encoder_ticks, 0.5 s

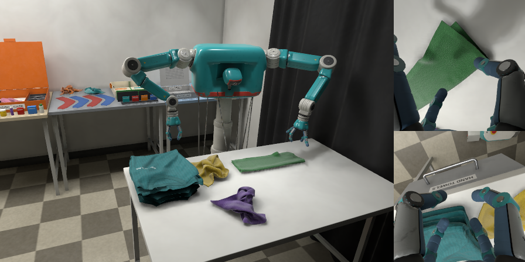R joints 42 82 -103 138 20 -52 52, 217 -346 918, 20 5 -98, 74 64 18, 50, tips 0 -32 123, 32 0 123, 0 32 123, -31 0 123. L joints 59 78 -101 114 72 -42 -25, 328 367 923, 2 -13 -99, -19 97 -13, 58, tips 0 36 123, 96 0 108, 0 -36 123, -91 0 113. Torso joints 625. Base. Camera 1773 -473 1615, -91 15 -39, 15 99 3
2531,2983,881,3614,2277,1461,2644,50,0,-32,123,32,0,123,0,32,123,-31,0,123,2718,2931,898,3346,2868,1574,1766,58,0,36,123,96,0,108,0,-36,123,-91,0,113,625,0,0,2048

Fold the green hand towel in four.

2368,2981,1071,3605,2317,1432,2552,50,0,-32,123,32,0,123,0,31,123,-32,0,123,2586,2930,1062,3339,2852,1507,1732,58,0,35,123,97,0,108,0,-36,123,-95,0,109,589,0,0,2048
